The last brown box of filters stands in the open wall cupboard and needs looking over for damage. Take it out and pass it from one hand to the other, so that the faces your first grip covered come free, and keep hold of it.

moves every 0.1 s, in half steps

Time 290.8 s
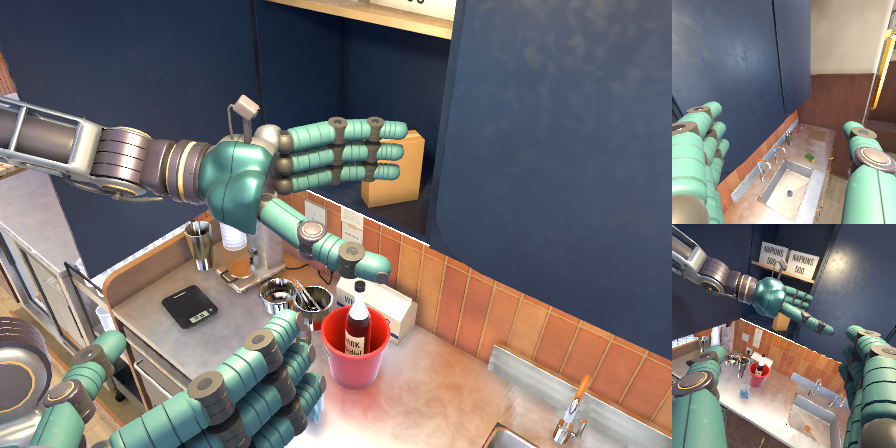C536 R466599332536507593589470467202t500381732i537616735m500616735r463616735e328562243 L517593390598508484484510402202t500620732i537383734m500383734r463383734e327551384

R496498501 L496496501t500499500i500501500m500501500r500501500
L496500510500496502500t500494500i500506500m500506500r500506500
R498496500 L494506523499490506500t500488500i500512500m500512500r500512500
L494512539498484512500t500489500i500512500m500512500r500512500
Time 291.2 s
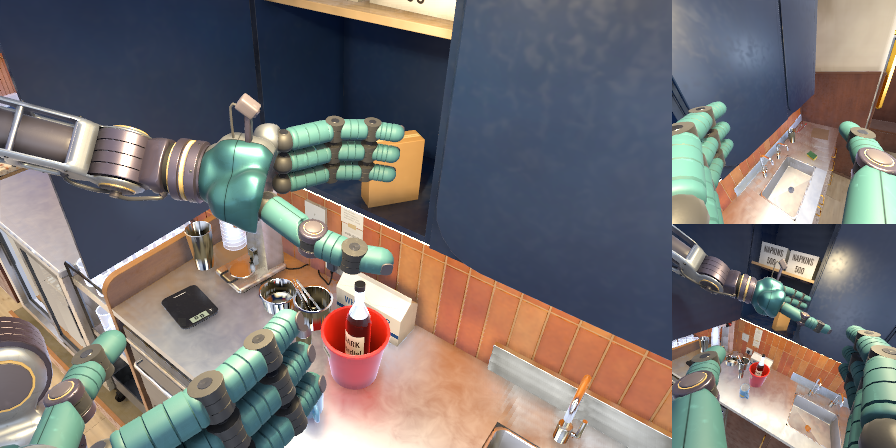C536 R466599332537507593589470467202t500381732i537616735m500616735r463616735e328562243 L516594394599511489488509401189t500610732i537393735m500393735r463393735e326551383

L491516553497478516500t500491500i500511500m500511500r500511500
R496498501 L492522565497474518500t500493500i500511500m500511500r500511500
L492526576497470518500t500494500i500511500m500511500r500511500
L493530584495468517500t500494500i500511500m500511500r500511500
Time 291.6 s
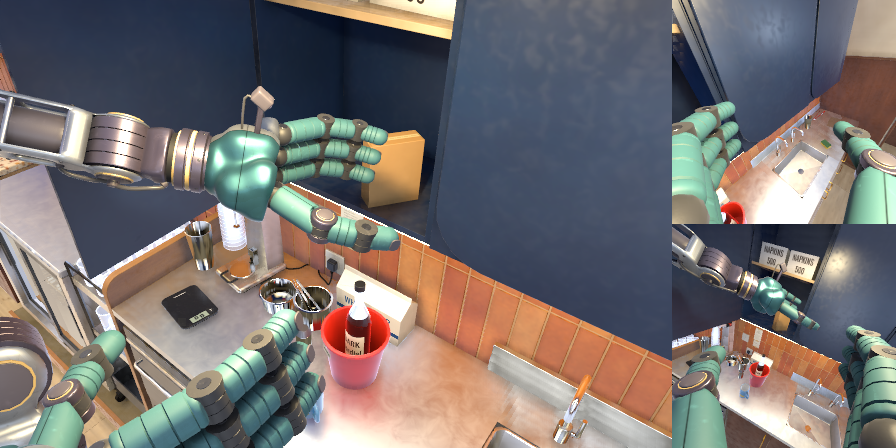C536 R466599332536507593589470467202t500381732i537616735m500616735r463616735e328562242 L515600410597524508507506400166t500602733i537407735m500407735r463407735e325552381

L492532588495466517500t500493500i500511500m500511500r500511500
L493534592495468517500t500491500i500511500m500511500r500511500
L493536594496470515500t500491499i500511500m500511500r500511500
L493536596496472512500t500491499i500511500m500511500r500511500
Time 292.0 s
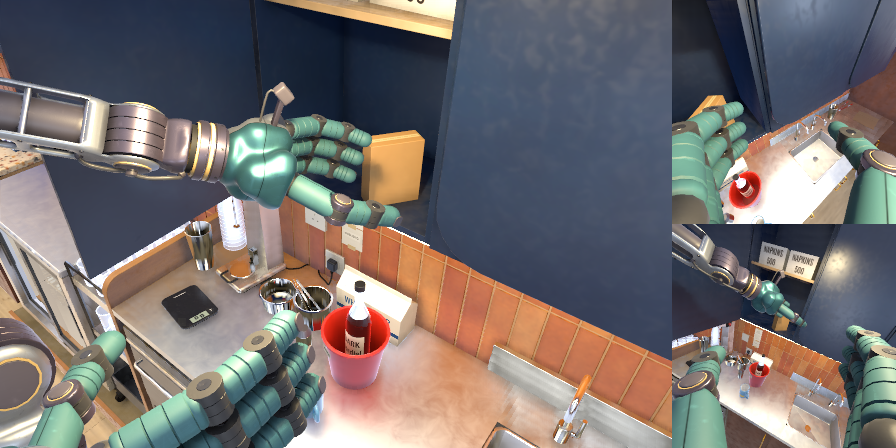C536 R466600332537507593589470467202t500381732i537616735m500616735r463616735e328562243 L514609431589536528529504404142t500592732i537421735m500421735r463421735e332549376

L490538598496472510500t500490500i500511500m500511500r500511500
L489538595497474506500t500490500i500512500m500512500r500512500
L489536593497478504500t500489500i500512500m500512500r500512500
L486534589500480502500t500489500i500505500m500505500r500505500e581490448
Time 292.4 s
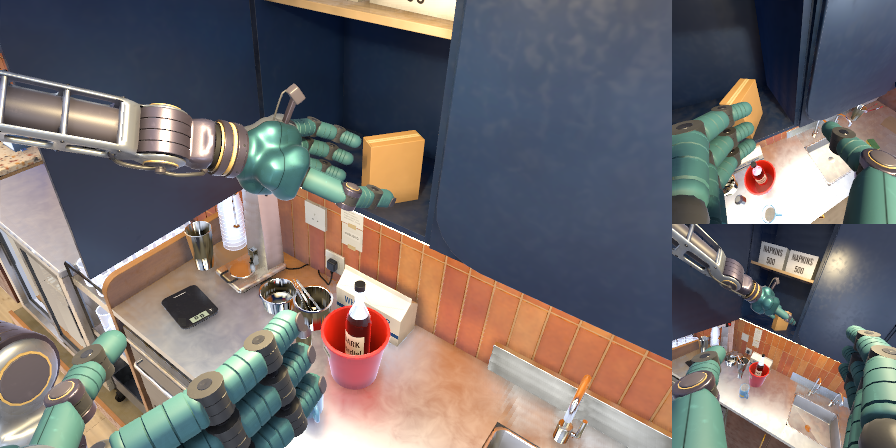C536 R466600332537507593589470467202t500381732i537616735m500616735r463616735e328562243 L512618452581541541544502410116t500580732i537436735m500436735r463436735e347546368

L484530587502482498500t500489500i500505500m500505500r500505500e584492445
L481528582503484496500t500489500e588496445
L482526572505488495500t500489500e591500452
L486526565505490495500t500498500i500503500m500503500r500503500e591502460
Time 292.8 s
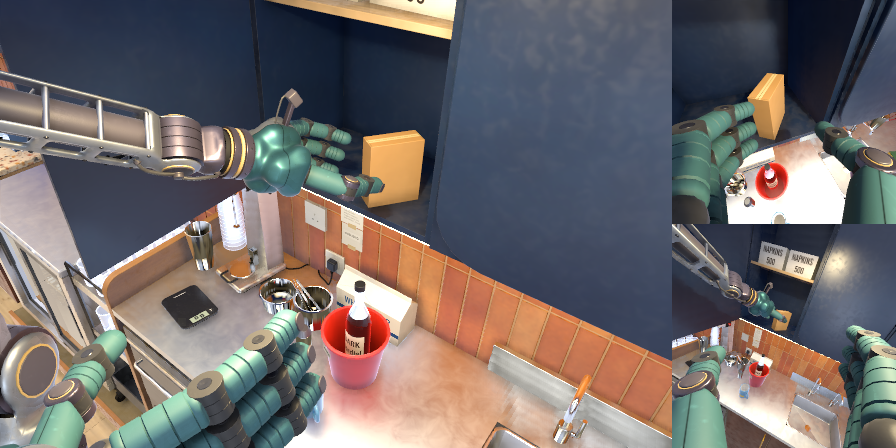C536 R466600332537507593589470467202t500381732i537616735m500616735r463616735e328562243 L510625469578538550553503415101t500568732i537439735m500439735r463439735e364544360

L486524563507492493500t500499500i500501500m500501500r500501500e594504470
L491524559509496491500t500499500e593504487
L493522556510500487500t500489499i500505499m500505499r500505499e592506505
L497520546510502487500t500497500i500499500m500499500r500499500e575504522
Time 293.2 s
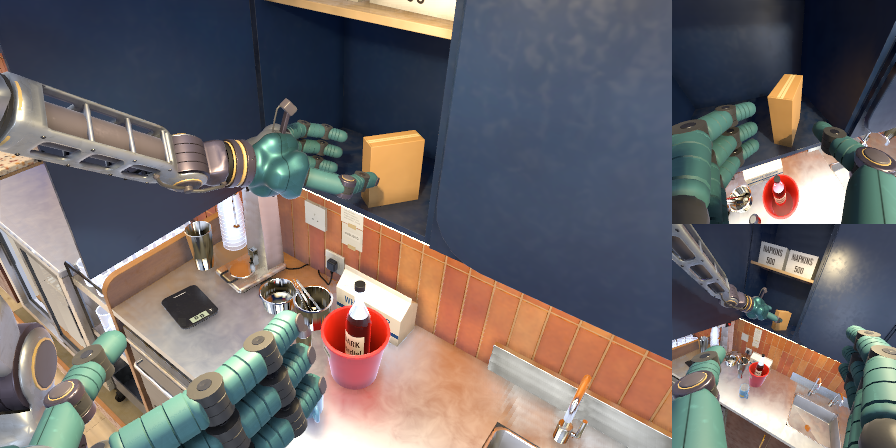C536 R466600332537507593589470467202t500381732i537616735m500616735r463616735e328562243 L509631481580529552554504416093t500563732i537442734m500442734r463442734e383545359

L499514534508504489500t500498500e551502535
L499504520505504493500e530500527
L495498505i500499500m500499500r500499500e512500512
hold
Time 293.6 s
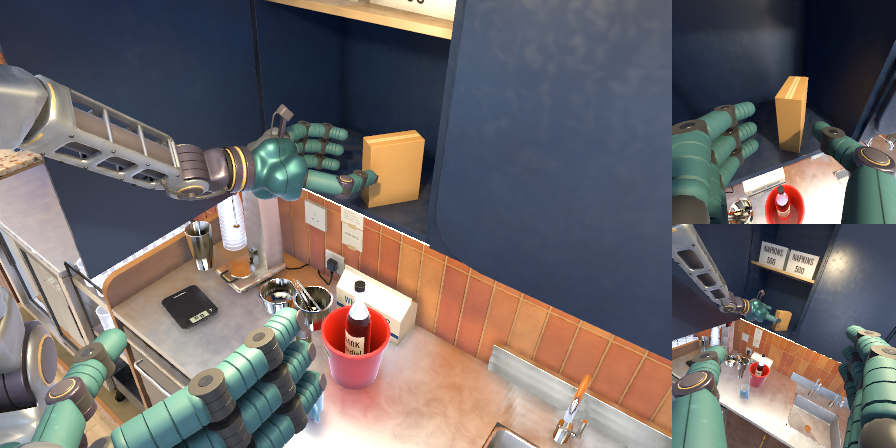C536 R466599333537507593589470467202t500381732i537616735m500616735r463616735e328562243 L509632485582524551552505415095t500563732i537439735m500439735r463439735e389545365

hold
hold
hold
L498496502
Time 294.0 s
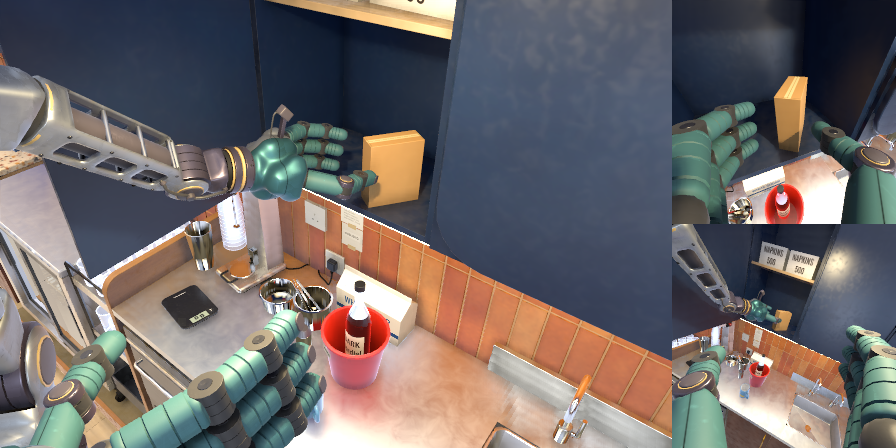C536 R466600332536507593589470467202t500381732i537616735m500616735r463616735e328562243 L509632485582524551552505415095t500563732i537439735m500439735r463439735e389545364

L496494501
hold
hold
hold
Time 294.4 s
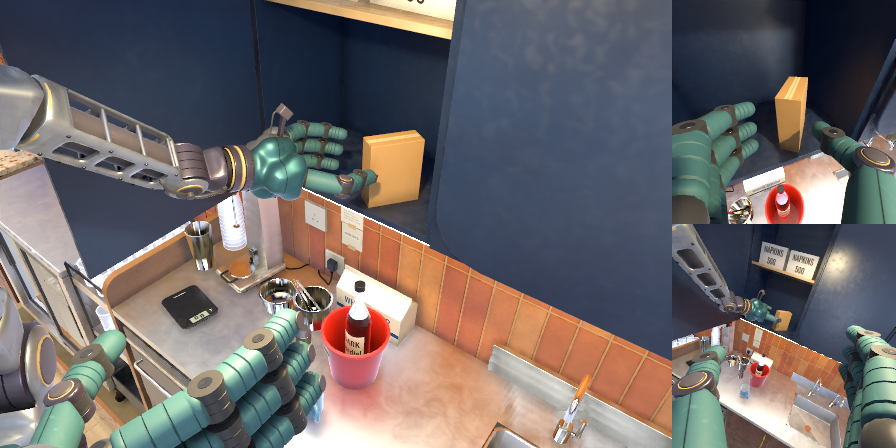C536 R466599332536507593589470467202t500381732i537616735m500616735r463616735e328562243 L509632485582524551552505415095t500563732i537439735m500439735r463439735e389545364

hold
Ri500501499r500502499
Ri500511496r500511496
Ri500522490r500527487
Ri500531484r500538478
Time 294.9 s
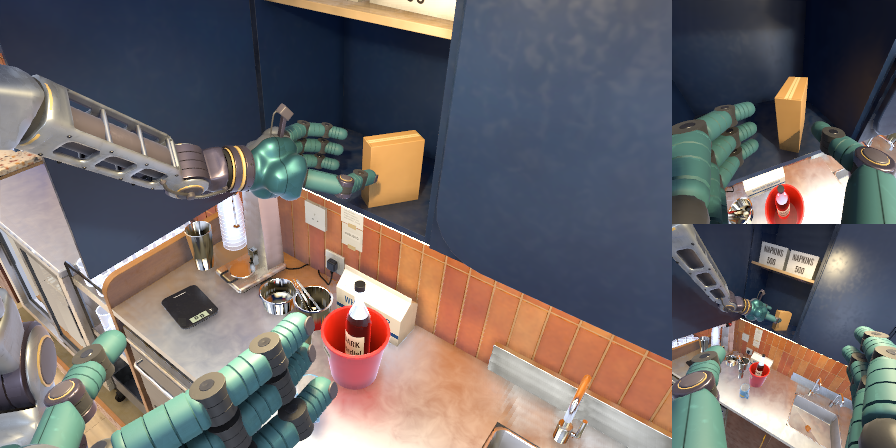C536 R466600332537507593589470467202t500381732i537633728m500616735r463636726e328562243 L509632485582524551552505415095t500563732i537439735m500439735r463439735e389545364

Ri500530482r500528483
Ri500525483r500518487
Ri500515488r500510491
Rr500507494
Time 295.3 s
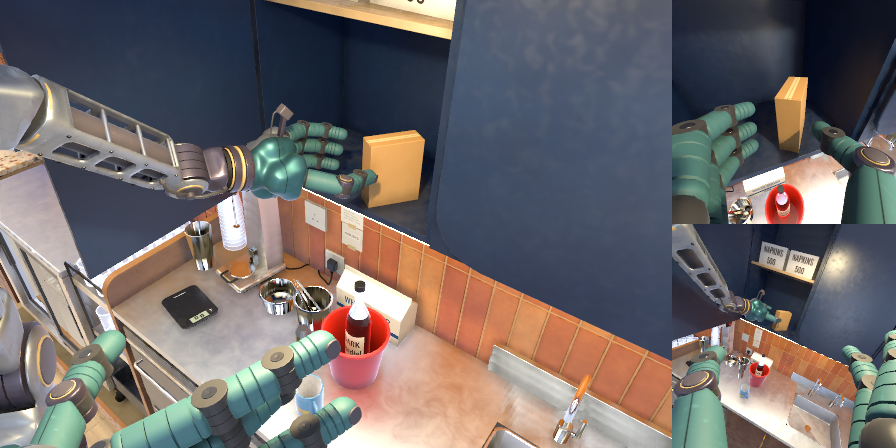C536 R466600332537507593589470467202t500380732i537662708m500616735r463661709e328562243 L509632485582524551552505415095t500563732i537439735m500439735r463439735e389545364

hold
L498498500500500498500t500496500i500504500m500504500r500504500
L510500504501502496500t500498500i500501500m500501500r500501500
L523504508501506494500t500499500
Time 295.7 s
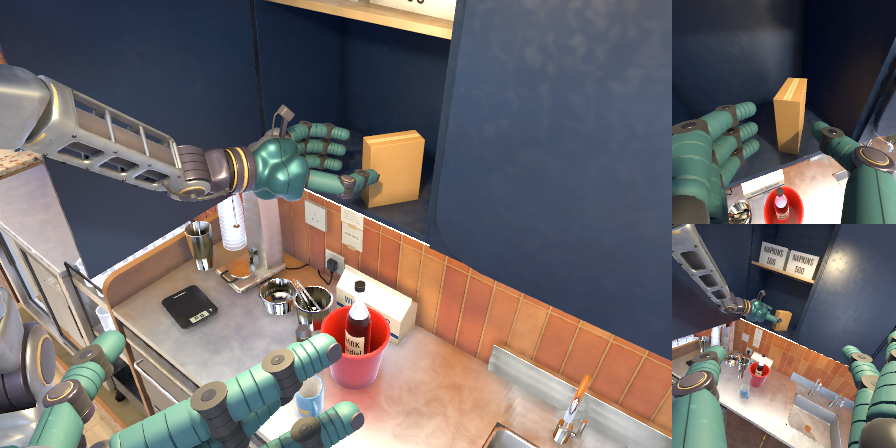C536 R466599332537507593589470467202t500381732i537664707m500616735r463665706e328562243 L511632485583523551551504414092t500561732i537441735m500441735r463441735e390545366

L536510514499512492500t500495500i500505500m500505500r500505500
L544512519500514488500
L545514523502516486500t500495500i500505500m500505500r500505500
L539512520502514488500t500495500i500505500m500505500r500505500
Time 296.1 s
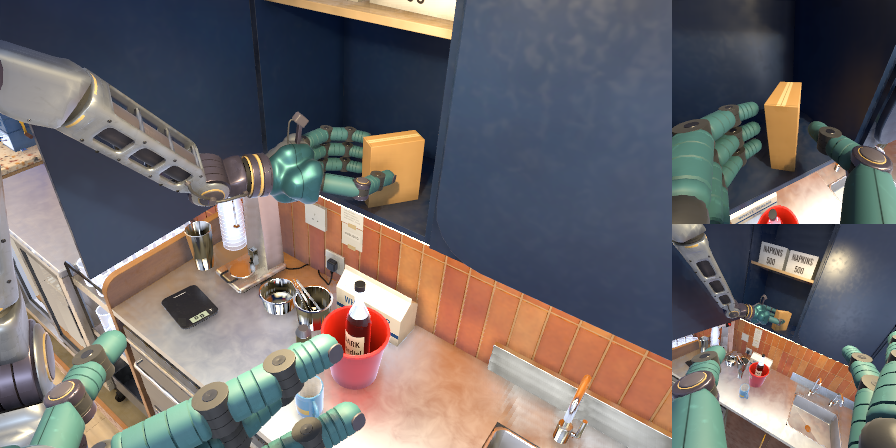C536 R466600332537507593589470467202t500381732i537664707m500616735r463665706e328562243 L522635489589515542543501410083t500557732i537446735m500446735r463446735e393545387

L524504514500510490500t500495500i500505500m500505500r500505500
L511498506499508494500t500498500i500501500m500501500r500501500
Lt500494499i500503499m500503499r500503499
L499494494t500498500i500501500m500501500r500501500
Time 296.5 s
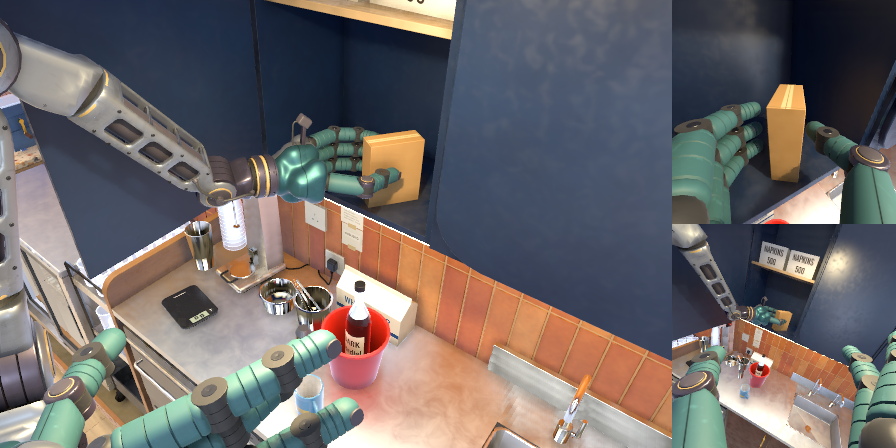C536 R466599333537507593589470467202t500381732i537664707m500616735r463665706e328562243 L525636491592511538539500408074t500552732i537450734m500450734r463450734e390546403

L499496492t500494499i500504500m500504500r500504500
Lt500497500i500503500m500503500r500503500
Lt500492500i500508500m500508500r500508500
Lt500489500i500512500m500512500r500512500
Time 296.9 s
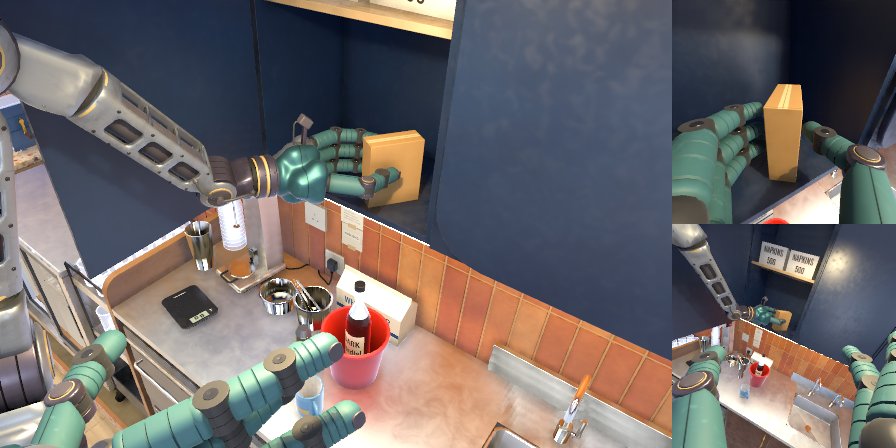C536 R466600332536507593589470467202t500381732i537664707m500616735r463665706e328562242 L525636491592511538538500408062t500546732i537456735m500456735r463456735e390546403

Lt500488500i500512500m500512500r500512500
Lt500489500i500512500m500512500r500512500
Lt500500499i500499500m500499500r500499500
Lt500496498i500499499m500499499r500500499
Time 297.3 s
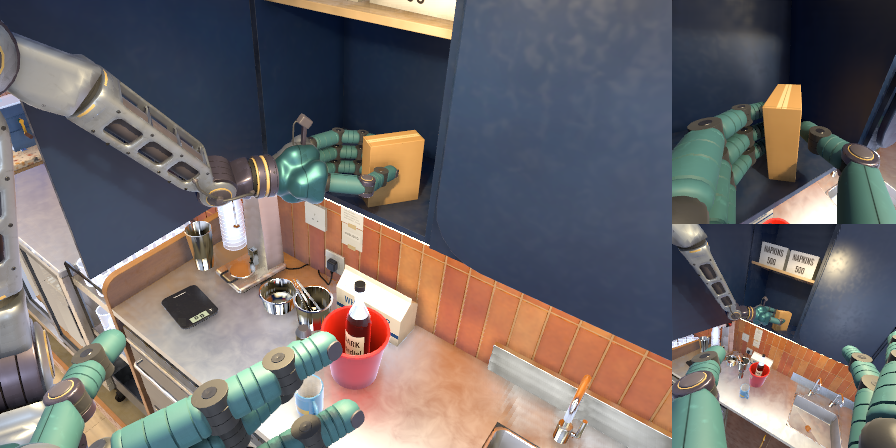C536 R466600332536507593589470467202t500381732i537664707m500616735r463665706e328562243 L525636491592511538538500408048t500540732i537464735m500463735r463463735e390546403

Lt500490496i500501498m500502498r500502498
L496492497t500490497i500504498m500504498r500504498
L494484497t500489497i500506498m500507498r500507498
L490474496i500506499m500507499
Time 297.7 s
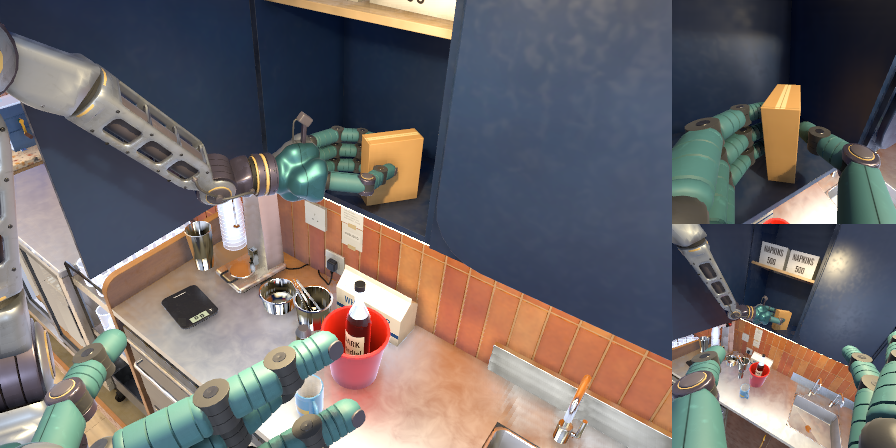C536 R466600333536507593589470467202t500381732i537664707m500616735r463665706e328562243 L525635491592512538538500408045t500537731i537464734m500464734r463463734e390546401

L481462493
L475460490m500506499
L483474491
hold
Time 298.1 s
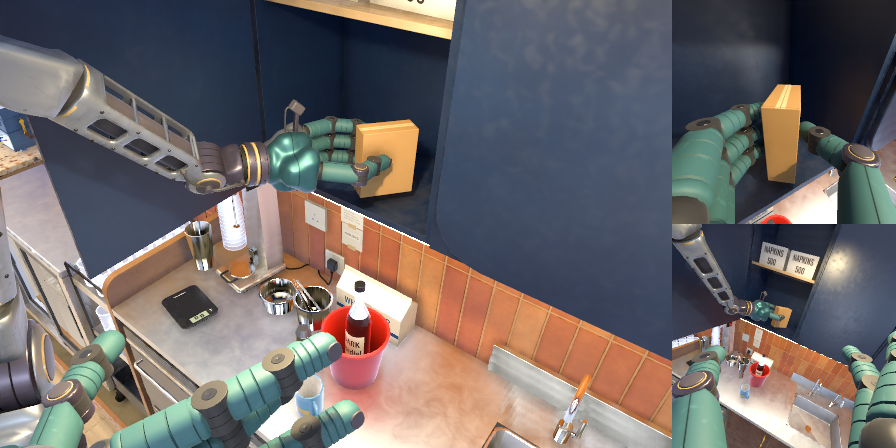C536 R466599332536507593589470467202t500381732i537664707m500616735r463665706e328562243 L522629489592512538538500408045t500538731i537464734m500464734r463463734e389545391

L500496502
hold
hold
L494496497
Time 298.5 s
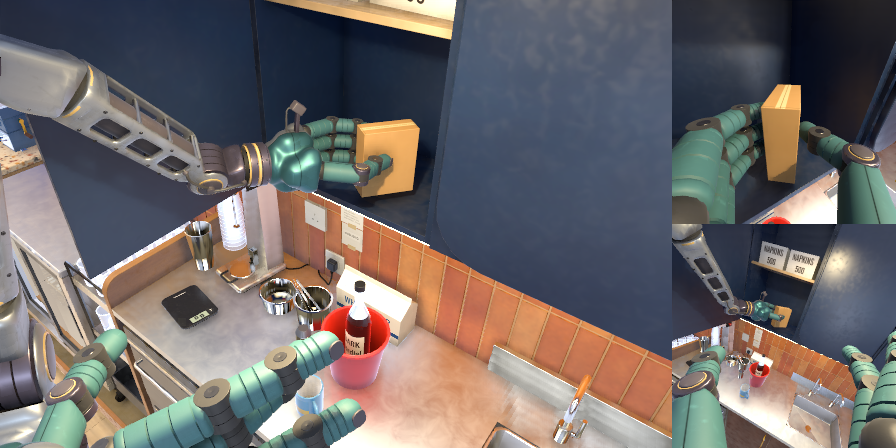C536 R466600333536507593589470467202t500381732i537664707m500616735r463665706e328562243 L522629490592512538538500408045t500538731i537464734m500464734r463463734e390545392

L493494495
L493492495
L495494495
hold
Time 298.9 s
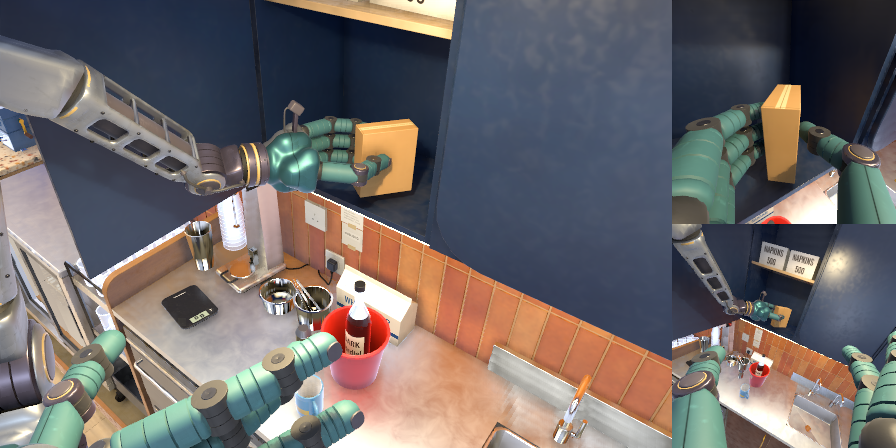C536 R466600332536507593589470467202t500381732i537664707m500616735r463665706e328562243 L521629489592512538538500408045t500538731i537464734m500464734r463463734e390545391

hold
R514496498497498506500t500501500m500499500 L493492481504502501500
R533496499492496511500t500507500m500494500 L487490457508504501500
R553496496488494514500t500512500m500488500 L480488432510506502500
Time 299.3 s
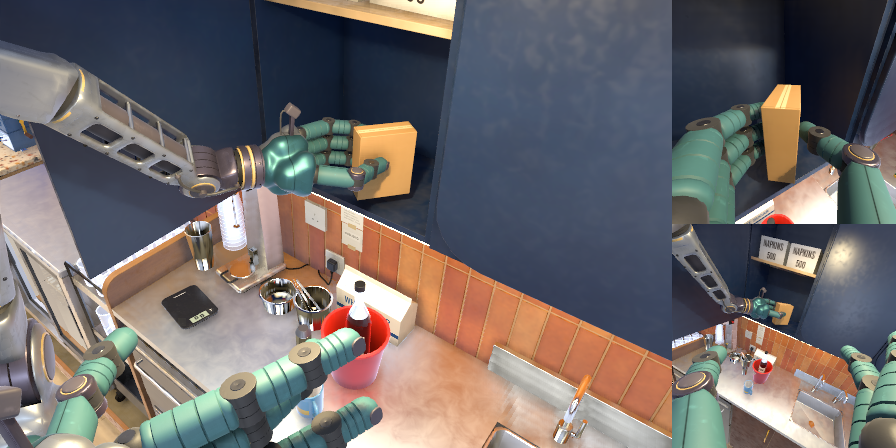C536 R471600333534513593592474471198t500385732i537664707m500611735r463664706e333559242 L519628484592511537537503407045t500538731i537464734m500464734r463463734e390544386

R570494495487494520500t500511500m500489500 L475492415512510500500
R580494497484496522500t500509499m500490499 L473494405512516500500e493500440
R581494503484496522500t500507499m500489499 L471500402512522502500e488500451
R576494506485498520500t500506500m500490500 L475506403510528502500e484498473
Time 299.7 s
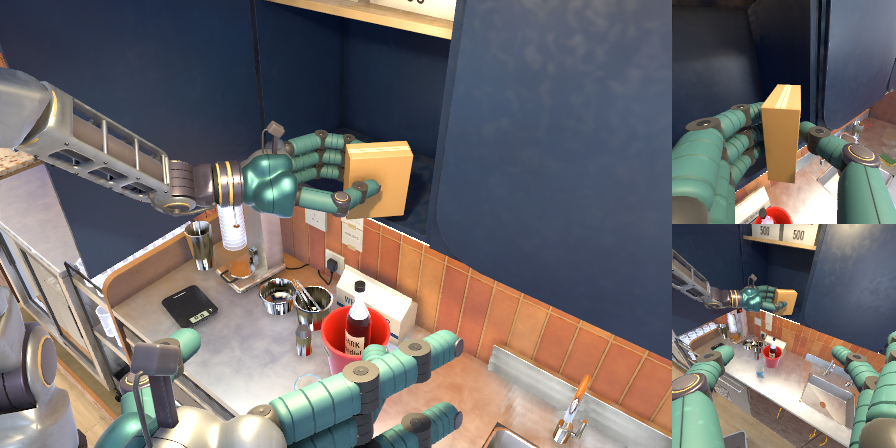C536 R489600333524530592597488479170t500397732i537664707m500596734r463664706e356552242 L514628462596511526525512404045t500538731i537464734m500464734r463463734e388544370

R571494509483500520500t500506500m500495500 L483510402508532501500
R567494513483502518500t500507500m500498500 L497510402508532503500
R567494513483504516500t500502501i500497503m500488501r500497503 L513510403506534503500e486496524
R565494510484506514500t500498500i500500499m500499500r500499500 L530508403506534503500e494496539
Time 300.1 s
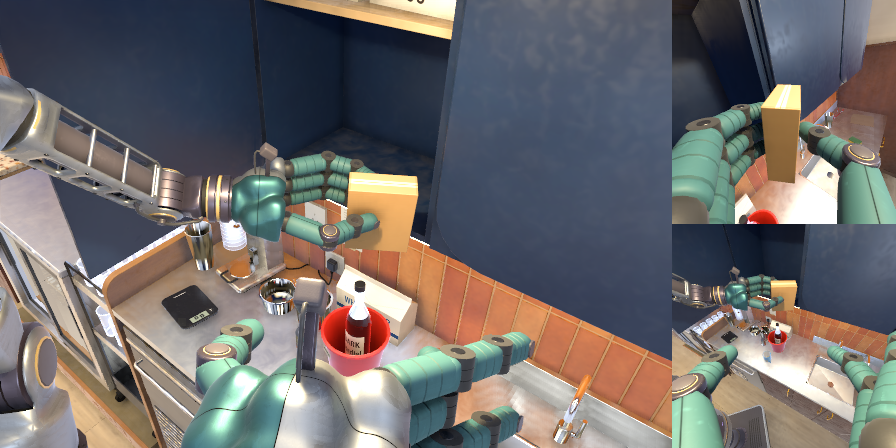C536 R505600335517547587598501480156t500402733i537663708m500587735r463664707e378549242 L516631440599512505502518402045t500538731i537464734m500464734r463463734e385544368

R563494512484506514500t500503500i500500499 L539506407506532501500e496496548
R558494515484508512500t500504499i500502498r500502498 L545502408504530501500e497496546
R556494517484508512500 L545498408506528501500e499498542
R554494517482510511500 L543494408506526501500e502500537
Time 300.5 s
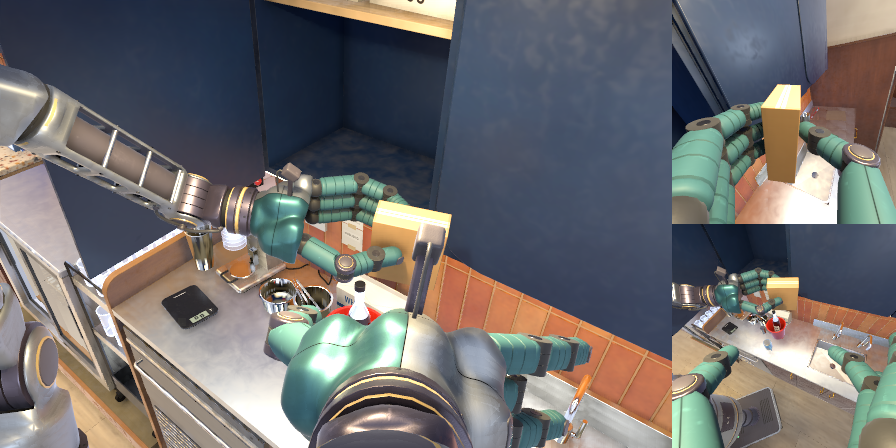C536 R519600337514560579596510476157t500406732i537665706m500591735r463661710e396550243 L527633420598513485482522404045t500538731i537464734m500464734r463463734e384543375

R556496517480512513500 L541494405508524499500e505500529
R555496521478514513500 L539496405508522499500e506502523
R557496523478514511500 L539494405508520499500e509502522
R554496527476516508500 L538494403510520500500e513502518
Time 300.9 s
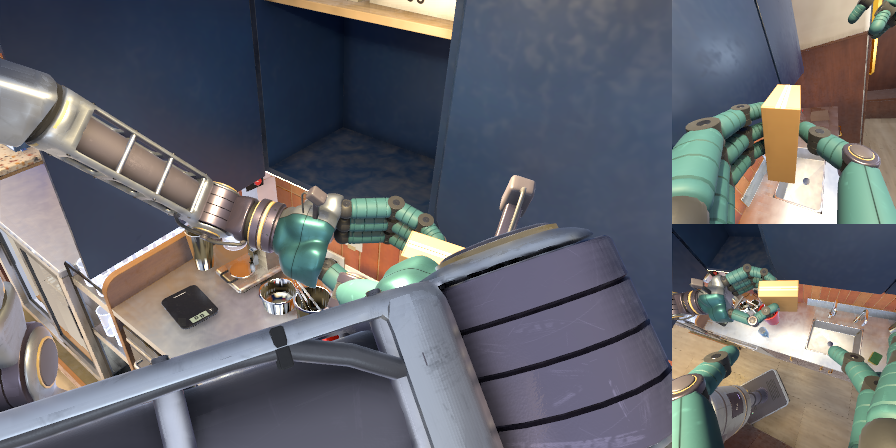C536 R532600341512575565592516464157t500406732i537665706m500591735r463662709e415553247 L537633398595515471468529410045t500538731i537464734m500464734r463464734e385544378

R552496529476518508500 L534492402511520498500e518502515
R550498532474520508500 L531492406509522497500e524504512
R545500534474520508500 L529494409509520497500
R537500532477520506500 L525494419509518497500
